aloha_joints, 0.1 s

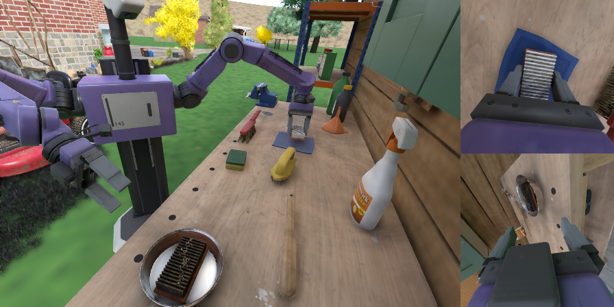R joints 135 32 44 98 118 17 -86, 639 -54 996, 61 57 -56, -45 -33 -83, 94. L joints 150 25 -59 80 62 -84 94, 395 640 936, 32 -21 -93, -54 -84 0, 59. Torso joints 622. Camera 1023 15 1293, -78 38 -50, 41 91 5
[2.623, 0.442, -1.038, 1.404, 1.089, -1.460, 1.636, 0.63, 2.358, 0.553, 0.773, 1.711, 2.067, 0.296, -1.499, 1.00, 0.622]

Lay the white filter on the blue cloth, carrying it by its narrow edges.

[2.621, 0.443, -1.036, 1.406, 1.089, -1.455, 1.632, 0.58, 2.359, 0.553, 0.772, 1.712, 2.067, 0.296, -1.499, 1.00, 0.622]
